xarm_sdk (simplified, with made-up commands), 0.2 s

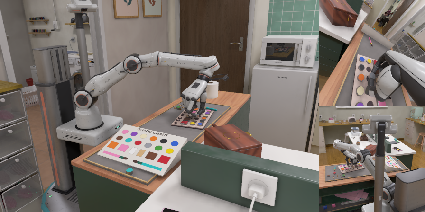R 702 103 28, -1 -1 -100, -36 -93 1, 9, tips 24 46 154, 25 87 156, 9 64 89, -15 61 79, -31 60 72. Base. Camera 1099 -1121 535, -42 85 -33, 90 43 -4
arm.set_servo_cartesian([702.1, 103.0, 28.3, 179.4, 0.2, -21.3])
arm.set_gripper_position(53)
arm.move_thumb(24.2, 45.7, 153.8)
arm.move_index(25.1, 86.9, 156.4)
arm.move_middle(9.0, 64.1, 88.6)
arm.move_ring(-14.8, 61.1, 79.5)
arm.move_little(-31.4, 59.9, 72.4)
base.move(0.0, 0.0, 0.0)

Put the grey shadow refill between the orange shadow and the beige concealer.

arm.set_servo_cartesian([703.8, 103.5, 27.7, 179.9, -0.2, -21.4])
arm.set_gripper_position(0)
arm.move_thumb(24.7, 51.8, 151.6)
arm.move_index(26.2, 80.2, 153.8)
arm.move_middle(9.0, 64.1, 88.5)
arm.move_ring(-14.7, 60.9, 79.6)
arm.move_little(-30.8, 59.8, 72.4)
